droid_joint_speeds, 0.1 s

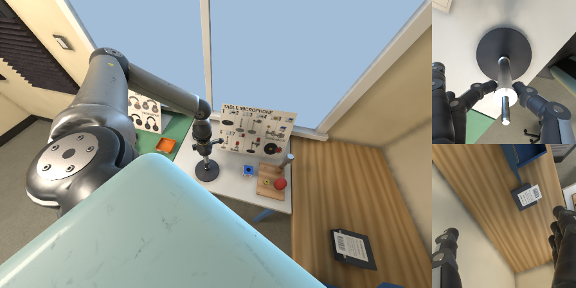R joints -3 130 -5 104 -70 36 20, 407 -535 473, 0 0 -100, 0 100 0, 126, tips 0 -75 145, 23 74 147, 0 74 147, -23 74 147. L joints 92 64 -124 122 -61 -16 -164, 368 320 151, -1 0 -100, -61 -79 1, 20, tips 0 21 145, 23 -85 143, 0 -17 146, -23 -79 145. Torso joints 878. Base. Head 38 55. Camera 110 44 814, 45 36 -82, 62 -78 0

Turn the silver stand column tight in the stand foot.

[0.00, 0.00, 0.00, 0.00, 0.00, 0.00, 0.00, 0.00, 0.000, 0.000, 0.000, 0.000, 0.000, 0.000, 0.000, 0.000, 0.000, 0.000, 0.000, 0.000, 0.01, 0.00, 0.00, 0.02, -0.01, 0.00, 0.01, 0.77, 0.000, 0.023, 0.000, 0.000, -0.021, -0.016, 0.000, -0.025, 0.000, 0.000, -0.021, -0.010, 0.000, 0.000, 0.000, 0.00, 0.00, 0.00]
